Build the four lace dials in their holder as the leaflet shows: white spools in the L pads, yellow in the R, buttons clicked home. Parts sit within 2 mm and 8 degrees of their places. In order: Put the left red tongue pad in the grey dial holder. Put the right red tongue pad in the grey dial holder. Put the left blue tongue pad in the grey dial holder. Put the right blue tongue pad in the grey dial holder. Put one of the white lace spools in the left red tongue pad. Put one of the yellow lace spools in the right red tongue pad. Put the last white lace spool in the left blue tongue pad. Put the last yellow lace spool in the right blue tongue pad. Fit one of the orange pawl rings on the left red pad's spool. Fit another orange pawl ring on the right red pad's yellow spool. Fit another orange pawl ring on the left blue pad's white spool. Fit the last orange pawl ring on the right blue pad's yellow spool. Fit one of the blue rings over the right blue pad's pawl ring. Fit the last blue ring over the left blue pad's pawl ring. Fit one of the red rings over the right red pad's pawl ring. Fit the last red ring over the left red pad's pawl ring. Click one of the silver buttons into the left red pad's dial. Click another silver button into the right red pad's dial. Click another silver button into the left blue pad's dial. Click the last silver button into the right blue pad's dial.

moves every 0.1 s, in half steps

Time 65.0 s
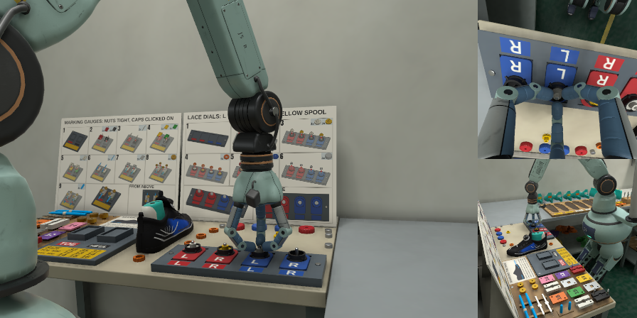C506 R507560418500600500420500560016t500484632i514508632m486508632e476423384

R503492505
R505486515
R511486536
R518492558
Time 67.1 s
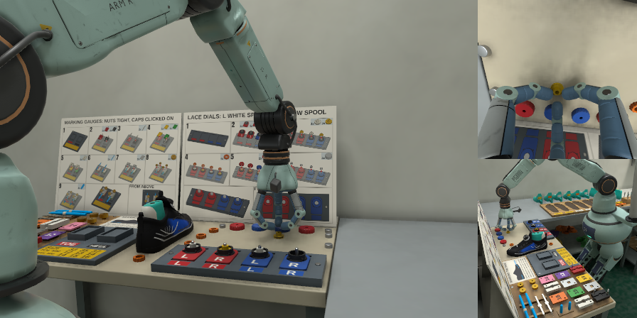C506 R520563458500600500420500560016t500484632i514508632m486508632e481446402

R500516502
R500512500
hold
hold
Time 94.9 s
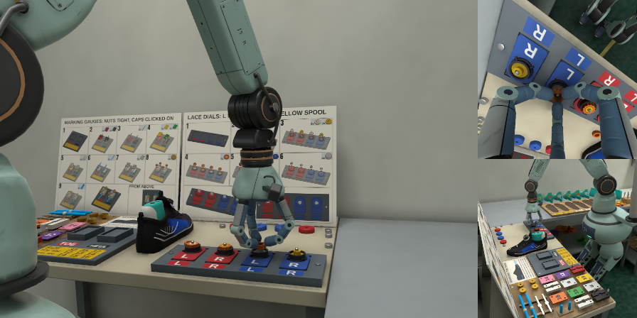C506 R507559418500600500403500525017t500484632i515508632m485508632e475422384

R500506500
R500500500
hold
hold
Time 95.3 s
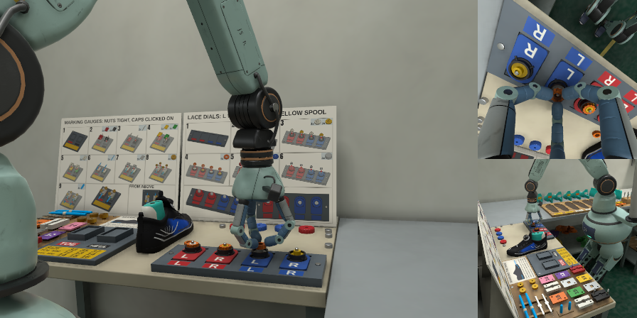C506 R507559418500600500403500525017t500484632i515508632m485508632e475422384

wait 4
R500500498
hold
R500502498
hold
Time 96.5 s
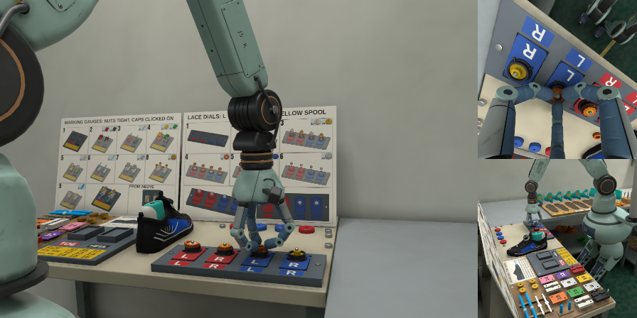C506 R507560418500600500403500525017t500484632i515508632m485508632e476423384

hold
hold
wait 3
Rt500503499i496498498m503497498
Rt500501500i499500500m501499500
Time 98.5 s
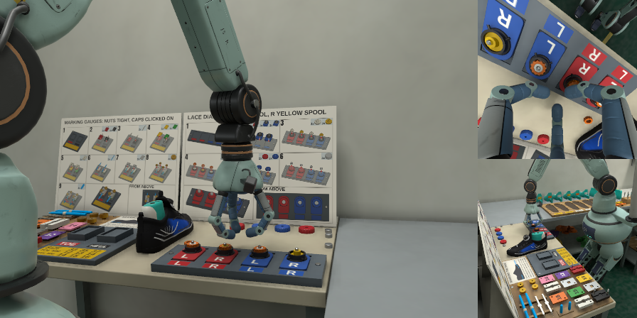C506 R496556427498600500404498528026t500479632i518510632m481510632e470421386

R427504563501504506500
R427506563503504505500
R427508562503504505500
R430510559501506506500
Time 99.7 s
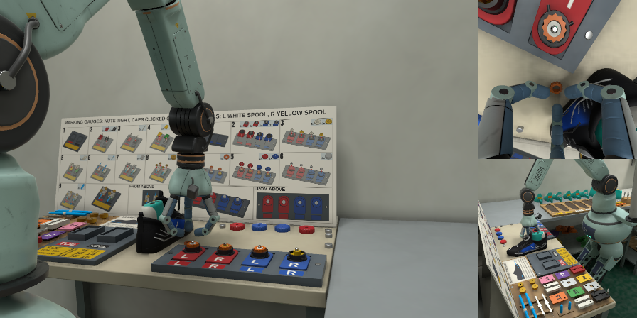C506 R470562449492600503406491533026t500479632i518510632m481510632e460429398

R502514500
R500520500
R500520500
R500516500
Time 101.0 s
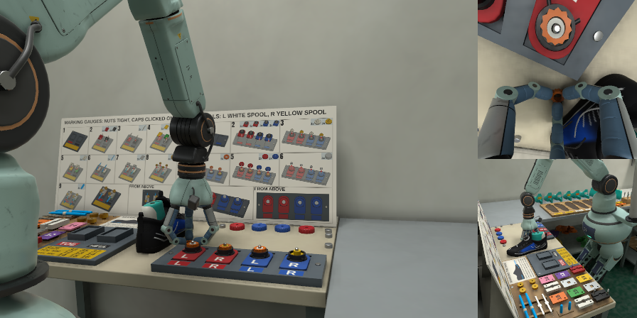C506 R470567449492600503406491533018t500483632i515509632m485509632e461432401

Ri500500501m500500501
Rt500499500i498499499m502499499
Rt500501498i495497496m505497496
hold
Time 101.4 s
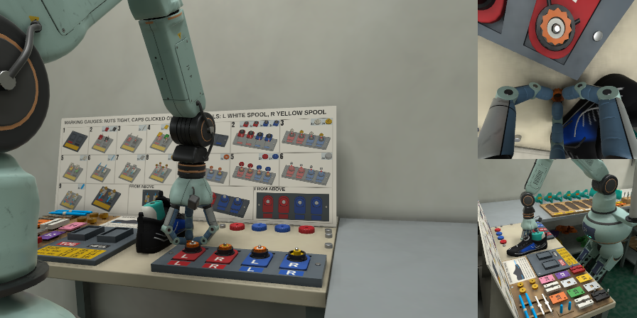C506 R470567449492600503406491533018t500484632i515508633m485508633e461432401

R500500500t500502498
R502492500t500503498i494498496m506497496
R505482497i493498496m507497496
R518470488t500504498i493497496m507496496
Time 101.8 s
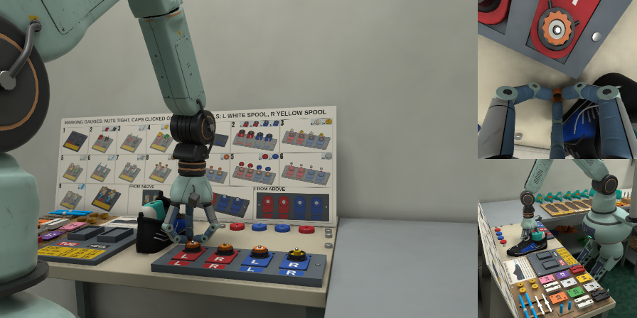C506 R471565449492600503406491533017t500483632i515508632m485508632e461431400

R534464477500500498500m507496495
R556468462
R573474449497500496500
R582478443
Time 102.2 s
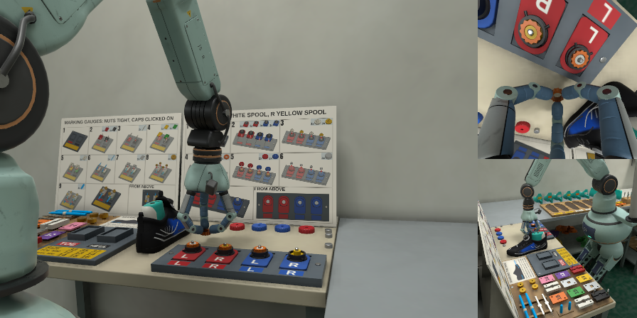C506 R482558441493600502406493533017t500483632i515507632m485508632e464425393

R584482440497500496500
R586484442499500494500
R584488442499500494500
R584490442497500495500
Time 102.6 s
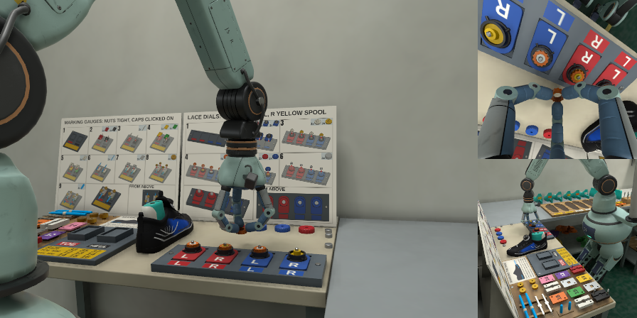C506 R501554428496600502406496533017t500483632i515507632m485508632e472422385

R584490442497500495500
R579492446
R570494451497500496500
R554500463t500505497i492498495m506495496
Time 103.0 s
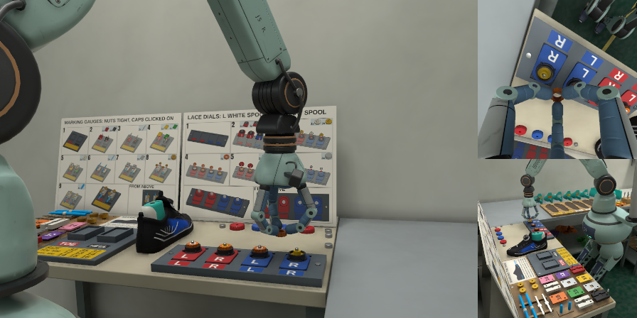C506 R519553416498600500406498533017t500483632i515507632m486508632e479422380

R538506476499500496500
R520512488
R505514497
R500510500
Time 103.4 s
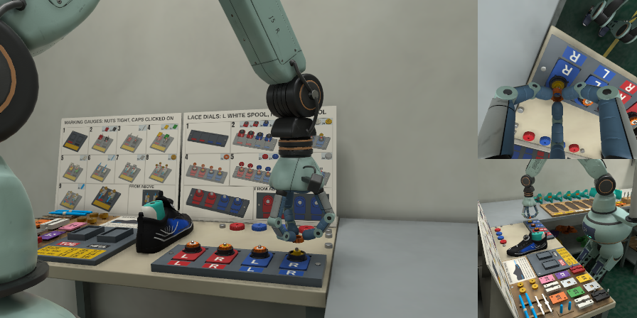C506 R524555413500600500406500533017t500483632i515508632m486508632e482423379

R498504500
hold
hold
hold
R500502498
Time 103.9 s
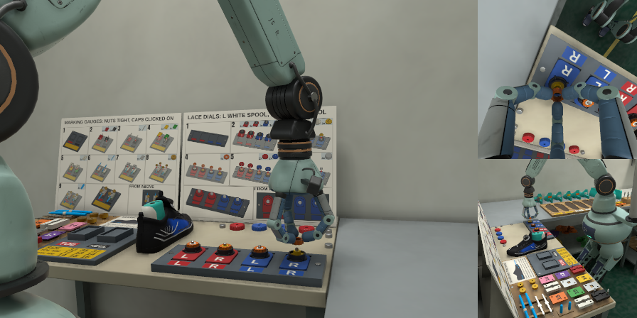C506 R524555413500600500406500533017t500483632i515508632m486508632e482423380

R500506498
R500508500
R500510500
R500512500
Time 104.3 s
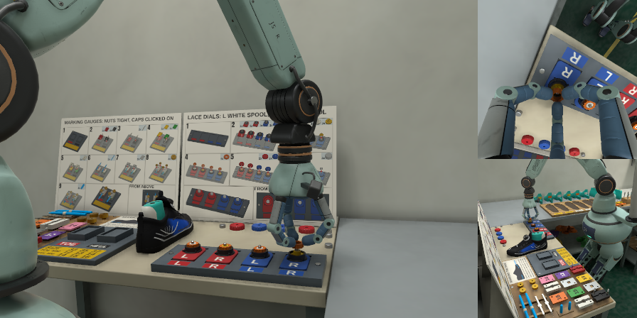C506 R524557412500600500406500533017t500483632i515508632m486508632e483424380

R500512500
R500510500
R500508500m505495497
R500506500
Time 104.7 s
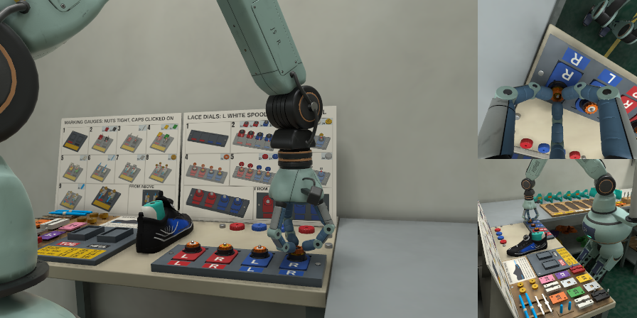C506 R524559412500600500406500533017t500483632i514508632m485508632e484426381

R500506502
R500508502
hold
hold
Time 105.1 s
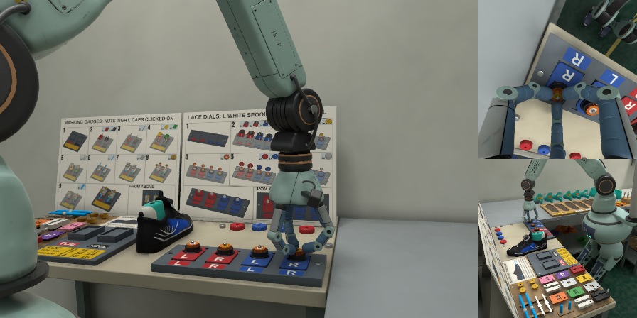C506 R524560413500600500406500533017t500483632i514508632m485508633e484426382

hold
Rt500504497i494497497
Rt500502499i497499499m503498499
Rt500499500i501500500m499500500
Rt500497500i502501500m498501500
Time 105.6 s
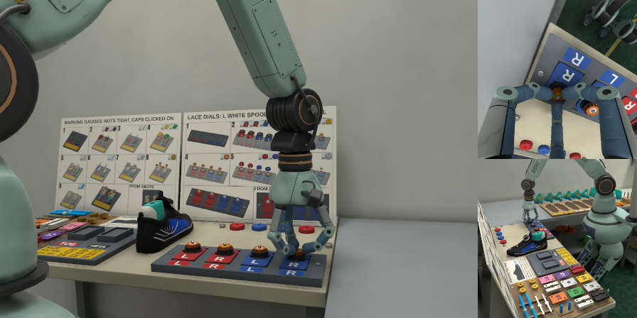C506 R524560413500600500406500533017t500483632i514508632m485508633e484426382

Rt500495500i504503500m495503500
Rt500488501i510506500m490507500
Ri509506500m491506500
Ri507504500
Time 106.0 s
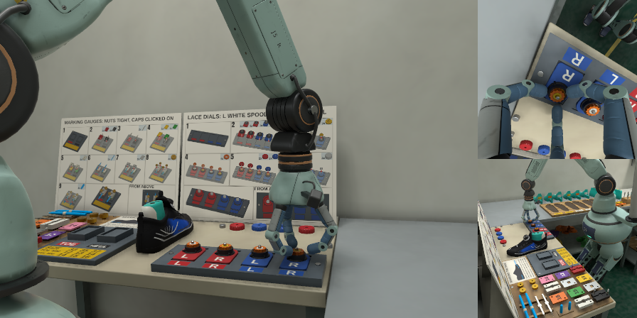C506 R524560413500600500406500533037t500473633i522513632m477513633e484426382

Rt500498500
R498494502
R500488508
R501486526500496500500
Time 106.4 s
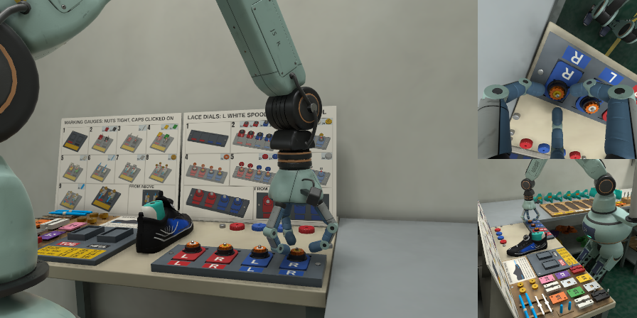C506 R524559413500600500406500533043t500471633i525515632m474515633e483426381

R501490547500488500500
R502496569500480500500
R501502586500476500500
R500504592500474500500
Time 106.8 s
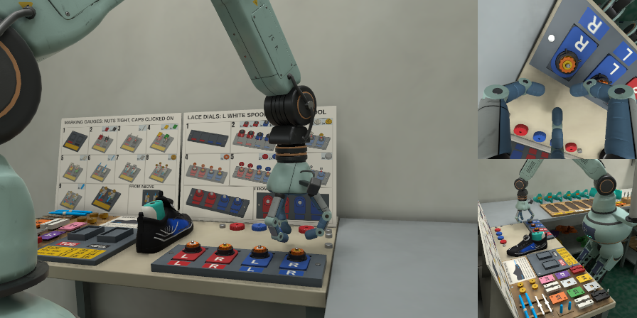C506 R524558428500600500402500520043t500471633i525515632m474515633e483430387

R500506594500474500500
R500506594500474500500
R500506594502474500500
R500508594502474500500
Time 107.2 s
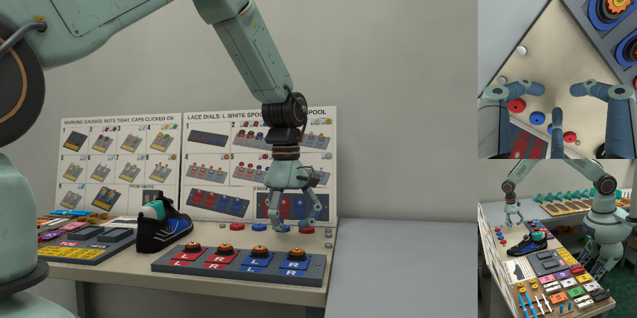C506 R524559448500600499400500500043t500471633i525515632m474515633e483440396

R502508591502474500500
R502508583502478500500
R500508571502480500500
R500508553502486500500
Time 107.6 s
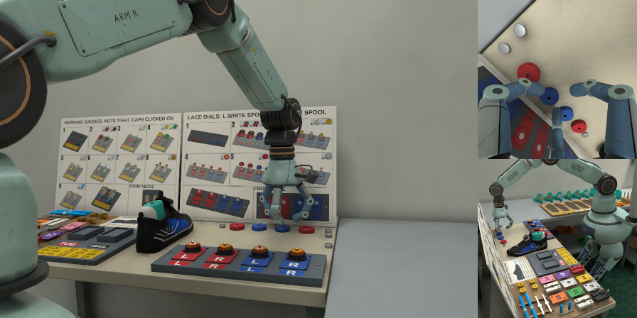C506 R524561467500600499402500483043t500471633i525515632m474515633e483453405

R501508535502490500500
R500506518
R499502506500498500500
hold
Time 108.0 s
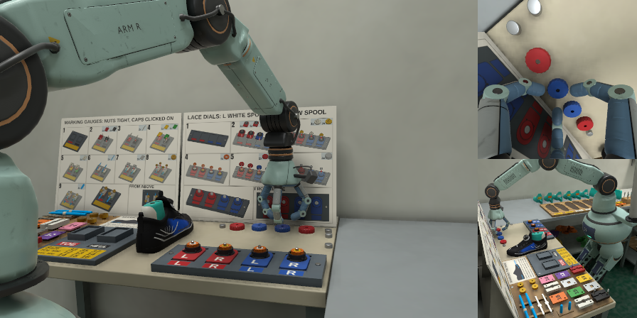C506 R524562472500600500403500478043t500471633i525515632m474515633e483458407

R502500500
hold
R500506500
R498512498
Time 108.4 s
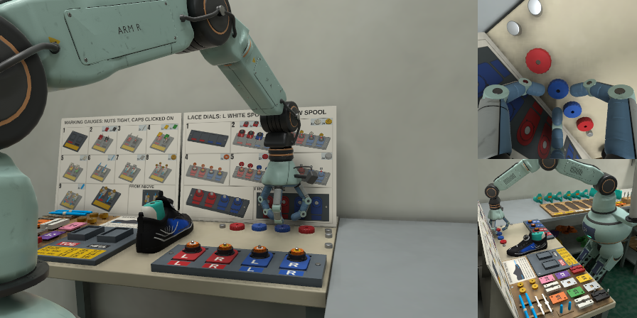C506 R524562472500600500403500478043t500471633i525515632m474515633e483458407

R498518498
R500522500
R502520500
R500514500
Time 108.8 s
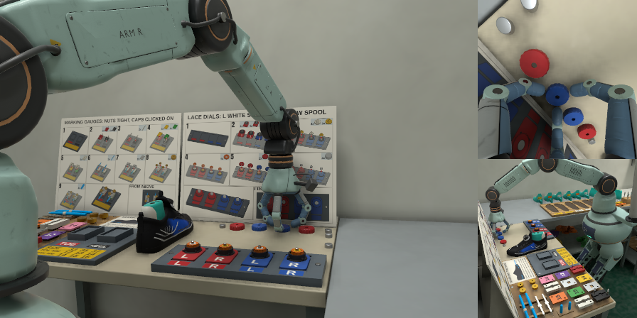C506 R524567471500600500403500478043t500471633i525515632m474515633e484461408

R500508500
hold
hold
Rt500504500i499499501m502499500
Rt500507500i496498501m504498500
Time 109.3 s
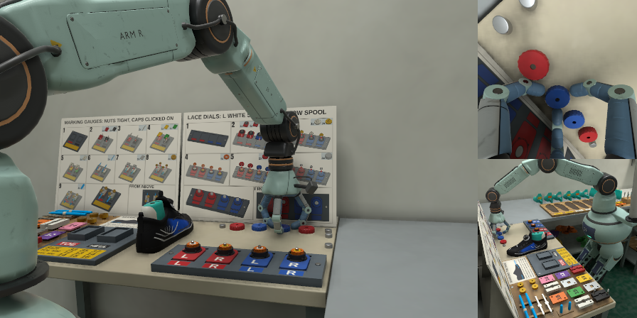C506 R524568471500600500402500478042t500471633i525515632m474515633e484461408

Rm504498500
Ri495497500m504498500
Rt500499499i499499499m501499499
Rt500501498i496497498m504498498
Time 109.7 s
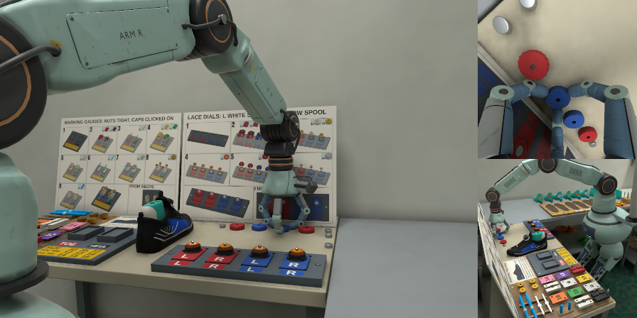C506 R524568471500600500402500478035t500476633i522513633m477513633e484461408

Rt500503497i494496496m507496496
Rt500505497i493496496
Rt500504498
R500494500
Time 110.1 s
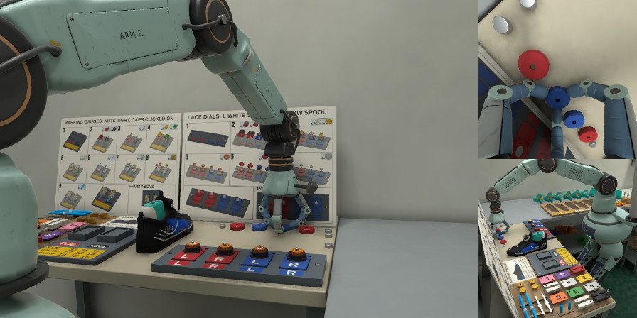C506 R524568471500600500402500478033t500476632i522512632m478512632e484461408

R500486498
R499476486
R500468469
R500466447500502500500
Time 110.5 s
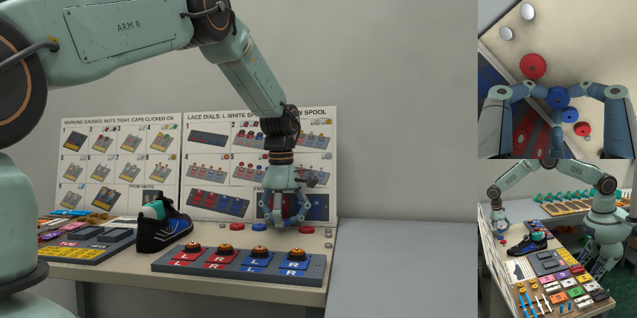C506 R524563468500600500402500478033t500476632i522512632m478512632e483455406

R499470425
R500478410500502500500
R500482406
R499486404498502500500
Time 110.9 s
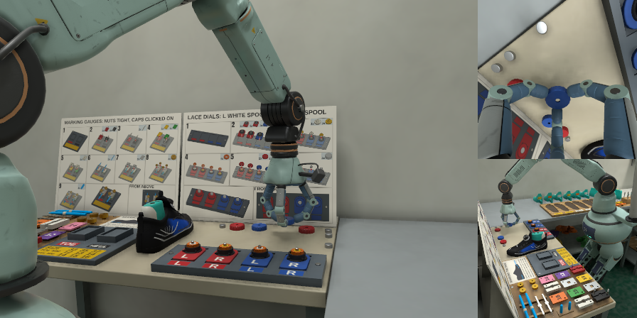C506 R524558450500600501402501479033t500476632i522512632m478512632e482439396

R500488406498502500500
R500490406
R500490406498502500500
R499494411
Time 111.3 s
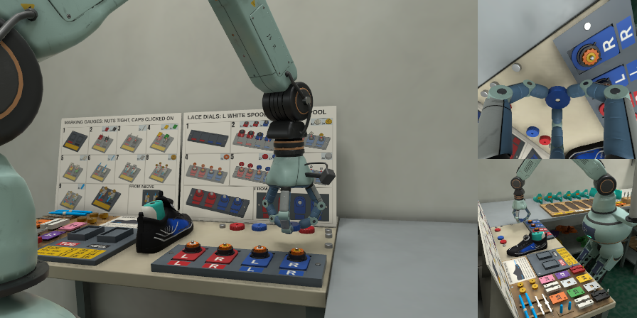C506 R524555429500600500402500481033t500476632i522512632m478512632e482429386

R498496419
R499500435498502500500
R501504453
R501510473
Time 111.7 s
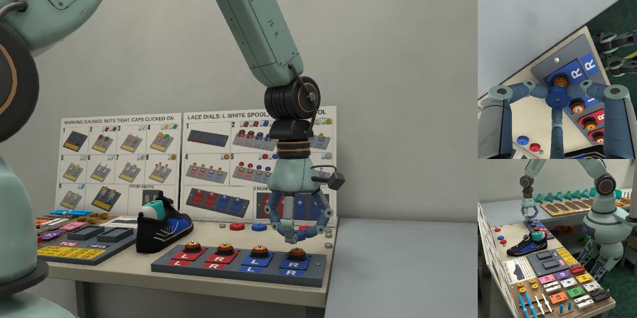C506 R524555414500600500402500482033t500476632i522512632m478512632e482424380

R500514490
R500512498
hold
Rt500503499m507496496
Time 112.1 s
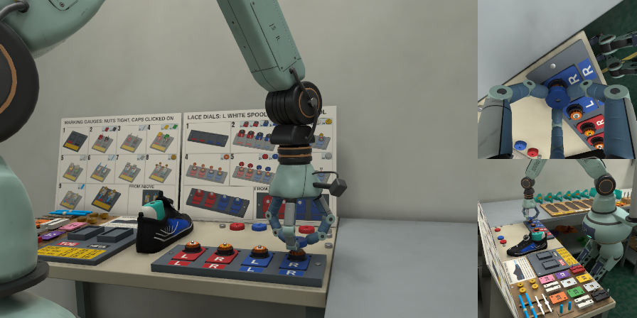C506 R524557413500600500402500482033t500476632i522512632m478512632e483425380

hold
hold
R500502500
R500504500
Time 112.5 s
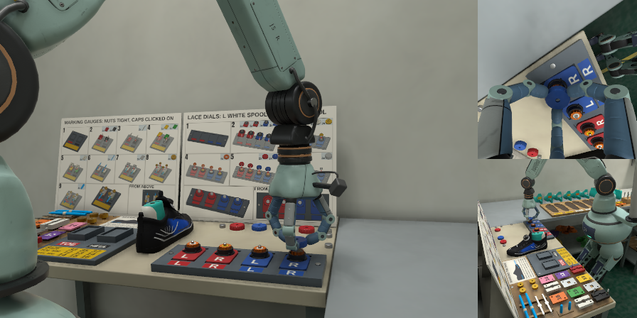C506 R524558413500600500402500482033t500476632i522512632m478512632e483425381

R500508502
R500508502
R500510500
R500510500
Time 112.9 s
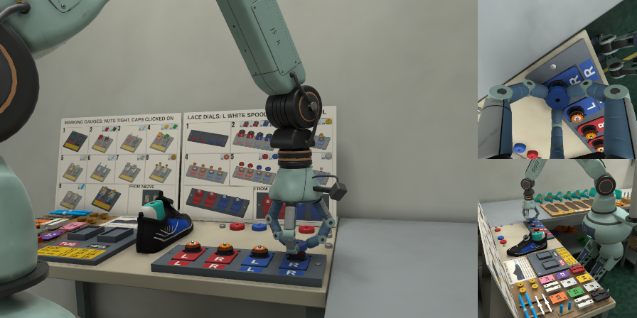C506 R524559413500600500402500482033t500476632i522512632m478512632e484426381

R500510500
R500510500
R500510500
R502506500
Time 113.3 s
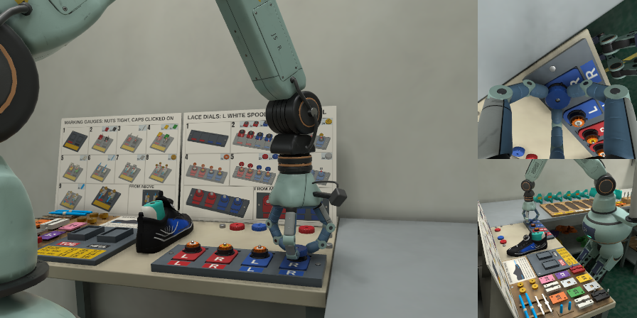C506 R524562413500600500402500482033t500476632i522512632m478512632e484427382

hold
R500502500
hold
R500500500
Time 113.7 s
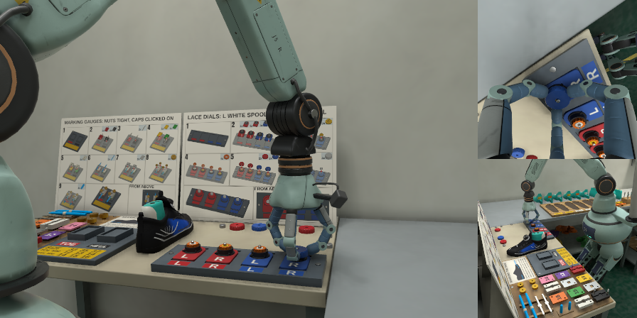C506 R524562413500600500402500482033t500476632i522512632m478511631e485428382

Rm505497498
Rt500501499i498499499m502499499
Rt500499500i501500500m499500500
Rt500497500i502501500m498501500
Rt500496500i503502500m497502500
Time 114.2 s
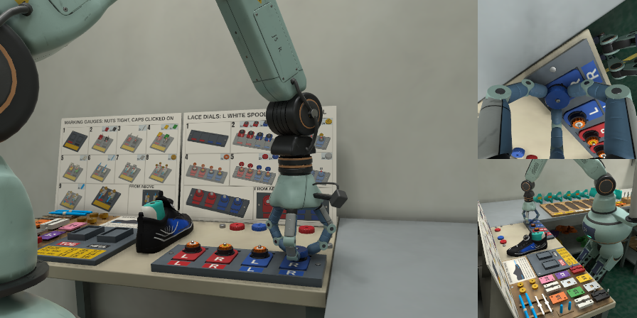C506 R524562413500600500402500482036t500474632i523512632m477512632e485427382

hold
Rm499501500
Rt500499500m500501500
hold
R500490500
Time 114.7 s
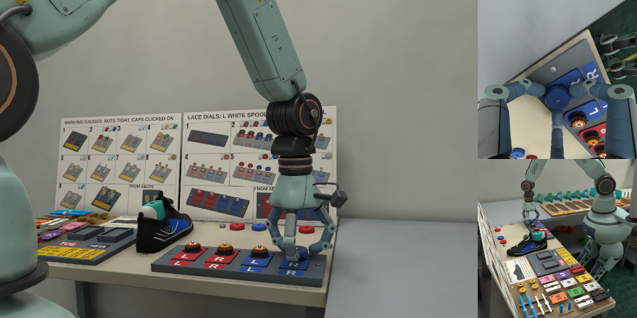C506 R524562413500600500402500482041t500471632i525514632m475514632e485428382

R498480502i500501500
R495470517
R491464538m499501501
R485472568500498500500
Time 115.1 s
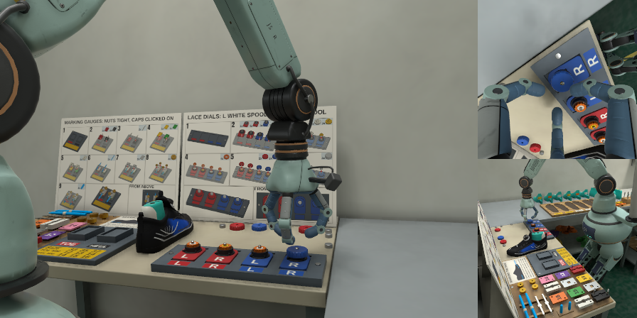C506 R523555419500600500402500482042t500471632i525515632m475514632e482425382

R480490592
R478504602500498502500
R478510606
R478514606502498500500
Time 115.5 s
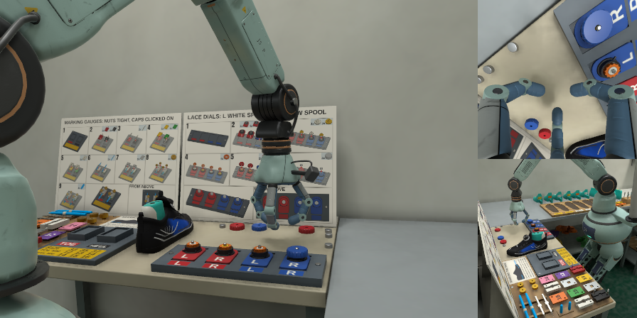C506 R518556442500600499402500480042t500471632i525515632m474515633e479431391

R478516604502498500500
R476518605502498500500
R478518602502498500500
R480516592502498500500
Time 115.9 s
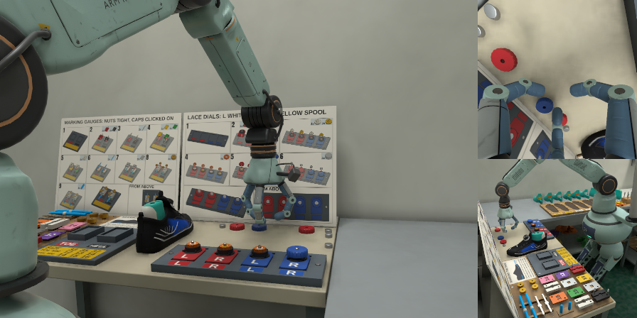C506 R513560464500600499402500479042t500471632i525515632m474515633e477444402

R483514577502498500500
R487512558
R493510538
R498506519
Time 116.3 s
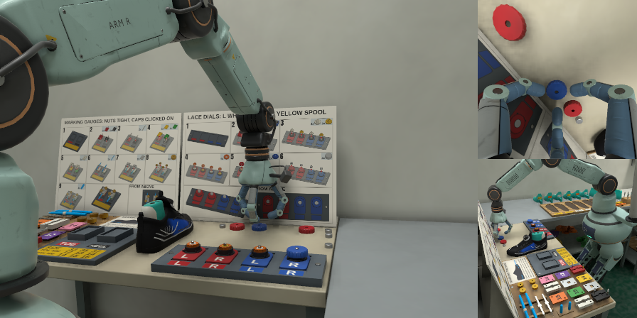C506 R510562475500600500402500478042t500471632i525515632m474515633e476454409

R499502506
hold
hold
R500508500
R498516500
